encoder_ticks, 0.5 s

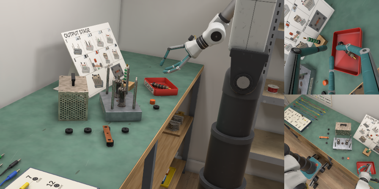R joints 51 102 -109 96 -109 -15 12, 359 -597 117, 73 -2 -68, -68 -6 -73, 30, tips 0 -21 199, 18 11 199, -18 11 199. Torso joints 541. Base. Camera 9 906 560, 27 -89 -36, -94 -32 9
2625,3205,809,3138,811,1872,2186,30,0,-21,199,18,11,199,-18,11,199,541,0,0,2048

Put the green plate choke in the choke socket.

2330,3211,1186,3180,605,2033,2414,30,0,-20,199,19,11,199,-18,11,200,541,0,0,2048
